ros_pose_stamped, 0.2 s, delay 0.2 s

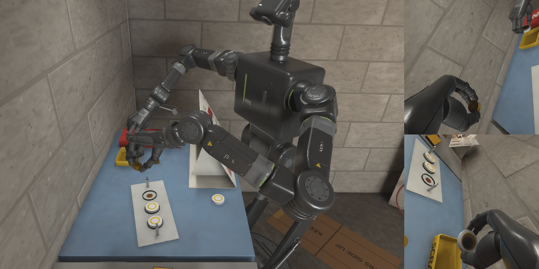R 440 -326 120, 40 -10 -91, 72 65 25, 40, tips 15 19 124, 24 74 125, 6 73 125, -10 43 57, -22 41 51. L 540 97 282, 43 -10 -90, -43 85 -30, 18, tips 15 -29 124, 24 -62 125, 6 -63 125, -10 -43 56, -22 -42 51. Base. Camera 707 760 750, -42 -77 -49, -88 47 3
right_pose: {position: {x: 0.4401, y: -0.3257, z: 0.1199}, orientation: {x: 0.414, y: 0.885, z: 0.043, w: 0.208}}
right_gripper: {position: 0.0400}
right_thumb: {thumb_x: 0.0151, thumb_y: 0.0189, thumb_z: 0.1244}
right_index: {index_x: 0.0238, index_y: 0.0744, index_z: 0.1252}
right_middle: {middle_x: 0.0060, middle_y: 0.0735, middle_z: 0.1251}
right_ring: {ring_x: -0.0098, ring_y: 0.0430, ring_z: 0.0568}
right_little: {little_x: -0.0220, little_y: 0.0414, little_z: 0.0513}
left_pose: {position: {x: 0.5405, y: 0.0967, z: 0.2821}, orientation: {x: -0.250, y: 0.941, z: -0.108, w: 0.201}}
left_gripper: {position: 0.0179}
left_thumb: {thumb_x: 0.0146, thumb_y: -0.0295, thumb_z: 0.1240}
left_index: {index_x: 0.0244, index_y: -0.0615, index_z: 0.1250}
left_middle: {middle_x: 0.0058, middle_y: -0.0632, middle_z: 0.1245}
left_ring: {ring_x: -0.0100, ring_y: -0.0430, ring_z: 0.0561}
left_little: {little_x: -0.0221, little_y: -0.0417, little_z: 0.0507}
base: {forward: 0.0000, left: 0.0000, turn_left: 0.000}

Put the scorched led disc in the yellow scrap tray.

right_pose: {position: {x: 0.4378, y: -0.3563, z: 0.0923}, orientation: {x: 0.501, y: 0.838, z: 0.052, w: 0.208}}
right_gripper: {position: 0.0253}
right_thumb: {thumb_x: 0.0180, thumb_y: 0.0499, thumb_z: 0.1153}
right_index: {index_x: 0.0219, index_y: 0.0586, index_z: 0.1214}
right_middle: {middle_x: 0.0059, middle_y: 0.0586, middle_z: 0.1201}
right_ring: {ring_x: -0.0099, ring_y: 0.0432, ring_z: 0.0567}
right_little: {little_x: -0.0215, little_y: 0.0417, little_z: 0.0520}
left_pose: {position: {x: 0.5404, y: 0.0965, z: 0.2826}, orientation: {x: -0.250, y: 0.941, z: -0.108, w: 0.201}}
left_gripper: {position: 0.0029}
left_thumb: {thumb_x: 0.0162, thumb_y: -0.0485, thumb_z: 0.1180}
left_index: {index_x: 0.0219, index_y: -0.0522, index_z: 0.1217}
left_middle: {middle_x: 0.0055, middle_y: -0.0547, middle_z: 0.1212}
left_ring: {ring_x: -0.0102, ring_y: -0.0428, ring_z: 0.0560}
left_little: {little_x: -0.0215, little_y: -0.0419, little_z: 0.0513}
base: {forward: -0.0001, left: 0.0001, turn_left: 0.000}
